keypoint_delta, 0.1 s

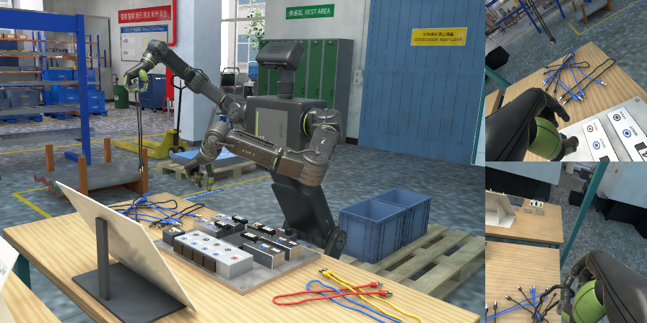R -411 149 1751, 14 94 -31, -92 1 -38, 0, tips 18 36 106, 19 52 108, 6 45 63, -10 43 56, -22 41 51. L -116 415 1417, 11 99 13, 76 0 -65, 15, tips 15 -26 124, 16 -68 125, 6 -44 74, -10 -40 66, -21 -39 60. Base. Camera 612, 1 23 97, 100 -3 0

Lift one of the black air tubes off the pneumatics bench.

R500500500t500506497i502493496m500500501r500500500l500500500 L500500500503500497496500503t500500500i500500500m500500500r500500500l500500500 B500500500
